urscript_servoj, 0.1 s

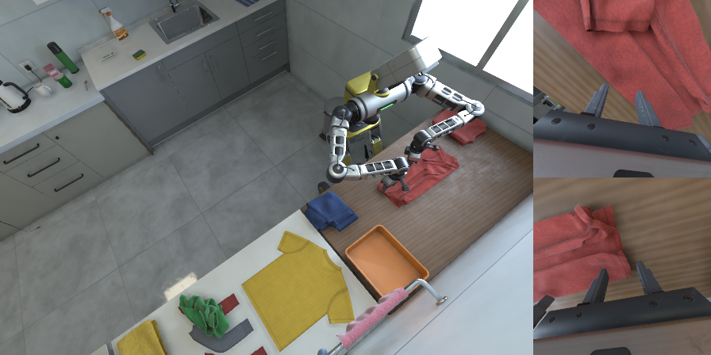R joints 80 40 -89 112 -99 87 68, 392 -129 82, 0 1 -100, 7 -100 -1, 50. L joints 77 29 -91 122 76 -91 -45, 320 66 70, 1 2 -100, 67 -74 -1, 47. Torso joints 375. Base. Camera 761 -827 1345, -51 11 -86, 43 89 -14
servoj([1.3897, 0.7028, -1.5565, 1.9620, -1.7326, 1.5166, 1.1920]) # right
rq_move(139) # right
servoj([1.3380, 0.5124, -1.5935, 2.1241, 1.3200, -1.5813, -0.7938]) # left
rq_move(145) # left
set_torso([0.375])
set_base([0.000, 0.000, 0.0000])

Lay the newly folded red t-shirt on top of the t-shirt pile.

servoj([1.3879, 0.6690, -1.5460, 1.8734, -1.7173, 1.5042, 1.1182]) # right
servoj([1.3315, 0.4583, -1.5783, 2.0873, 1.3203, -1.6068, -0.6310]) # left
set_base([0.000, 0.000, 0.0003])
